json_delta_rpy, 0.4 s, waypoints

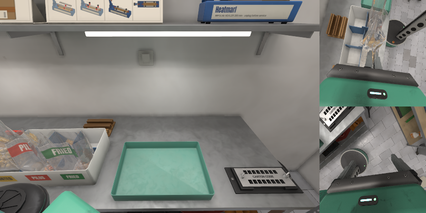R 330 -466 1127, 15 -1 -99, 1 -100 1, 110. L 152 763 1142, 25 -50 -83, -89 -46 1, 3. Base. Head 26 34. Camera 130 40 1440, 74 36 -57, 44 -90 0

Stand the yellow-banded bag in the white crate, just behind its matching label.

{"right": {"position": {"x": -0.2, "y": -0.3, "z": -0.1}, "rotation": {"roll": 0.2, "pitch": -0.1, "yaw": 0.1}}, "left": {"position": {"x": -1.5, "y": 2.8, "z": -55.8}, "rotation": {"roll": 0.2, "pitch": -0.1, "yaw": 0.4}, "grip": 0.05}}
